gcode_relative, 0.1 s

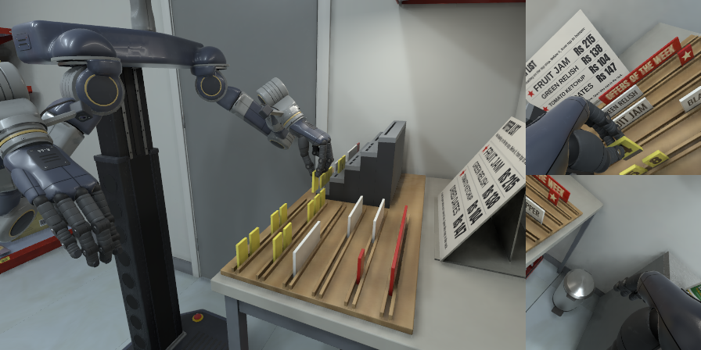R 320 -422 176, 0 0 -100, 100 0 0, 96, tips 15 -12 123, 21 106 124, 4 106 125, -13 107 122, -28 104 102. L 482 102 151, 8 0 -100, -100 1 -8, 1, tips 14 -39 125, 24 -55 126, 6 -56 125, -10 -41 57, -22 -41 51. Base. Camera 729 -638 378, -46 84 -29, 88 47 -3

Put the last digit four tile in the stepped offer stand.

T2 G91 G1 X0.9 Y23.9 Z1.5 A0.0 B0.0 C0.0 S0.0
T2 M100 (ring) 0.1 -1.8 -0.6
